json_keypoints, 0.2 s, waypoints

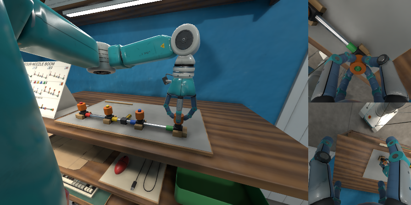R 418 -21 360, 0 0 -100, 0 100 0, 126, tips 0 -73 123, 72 0 123, 0 72 123, -72 0 123. L 410 237 81, 0 1 -100, 87 50 1, 24, tips 0 15 121, 18 0 121, 0 -23 123, -18 0 123. Base. Head 47 19. Camera 141 68 234, 64 69 -33, 73 -68 0
{"right": {"points": [418.2, -21.1, 480.0, 418.0, -94.1, 360.0, 417.9, 52.0, 360.0], "thumb": [0.0, -72.6, 123.2], "index": [72.4, 0.0, 123.3], "middle": [0.0, 72.4, 123.3], "ring": [-72.4, 0.0, 123.3]}, "left": {"points": [409.7, 235.4, 200.7, 429.0, 247.6, 80.8, 390.7, 225.4, 80.5], "thumb": [0.0, 14.9, 121.1], "index": [18.3, 0.0, 121.4], "middle": [0.0, -22.8, 123.4], "ring": [-18.0, 0.0, 122.6]}, "base": [0.0, 0.0, 0.000], "head": [0.820, 0.331]}

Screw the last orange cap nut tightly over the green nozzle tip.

{"right": {"points": [418.3, -21.2, 480.0, 418.2, -94.2, 359.9, 418.1, 51.9, 360.0]}, "left": {"points": [408.4, 233.9, 198.2, 416.3, 246.8, 78.3, 399.6, 223.3, 78.2], "thumb": [0.0, -4.2, 110.2], "index": [-8.7, -3.0, 104.4], "middle": [-1.0, 12.2, 101.3], "ring": [9.0, -3.0, 105.6]}}
